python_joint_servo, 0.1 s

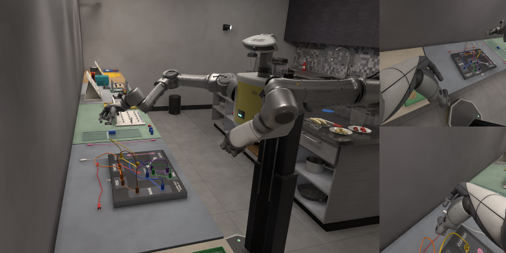R joints 58 75 -72 106 30 -68 147, 744 -438 268, 58 21 -79, 34 -94 0, 17, tips 16 27 122, 17 74 124, 7 47 80, -11 43 72. L joints 91 108 -85 117 139 -61 20, 465 370 402, -43 -54 -73, -90 29 31, 14, tips 16 -29 122, 18 -72 124, 7 -47 80, -11 -43 71. Torso joints 846. Base. Camera 1019 1064 759, -45 -84 -32, -89 46 4
right.servo_j([1.020, 1.315, -1.264, 1.858, 0.519, -1.183, 2.560])
right.gripper.move(0.017)
right.move_thumb(0.016, 0.027, 0.122)
right.move_index(0.017, 0.074, 0.124)
right.move_middle(0.007, 0.047, 0.080)
right.move_ring(-0.011, 0.043, 0.072)
left.servo_j([1.589, 1.885, -1.478, 2.047, 2.424, -1.060, 0.344])
left.gripper.move(0.014)
left.move_thumb(0.016, -0.029, 0.122)
left.move_index(0.018, -0.072, 0.124)
left.move_middle(0.007, -0.047, 0.080)
left.move_ring(-0.011, -0.043, 0.071)
torso.move(0.846)
base.move(0.000, 0.000, 0.000)

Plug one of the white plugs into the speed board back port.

right.servo_j([1.021, 1.313, -1.265, 1.856, 0.519, -1.184, 2.559])
right.move_thumb(0.015, 0.027, 0.122)
left.servo_j([1.588, 1.883, -1.479, 2.043, 2.425, -1.061, 0.341])
left.move_index(0.017, -0.072, 0.124)
base.move(-0.014, -0.057, 0.020)
